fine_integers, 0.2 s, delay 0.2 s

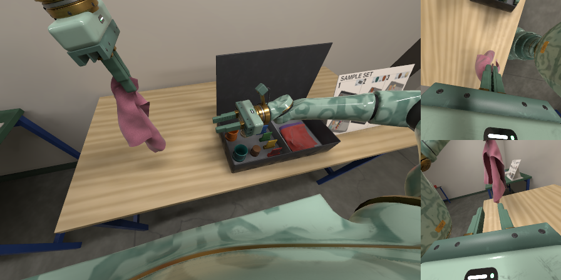R 396 -109 274, 2 100 -9, 100 -2 -1, 30. L 425 86 426, 0 -14 -99, -100 2 0, 2. Base. Head -14 55. Camera 123 -18 603, 56 -14 -82, -24 -97 0
39643,-10941,27440,-12963,-12590,-11706,3047,42493,8630,42575,21252,-21755,1491,226,0,0,0,-2418,9607

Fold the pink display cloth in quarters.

39421,-5749,28439,-12712,-12564,-11699,3047,42490,8640,42582,21251,-21753,1493,0,17,-5,-1,-2416,9607
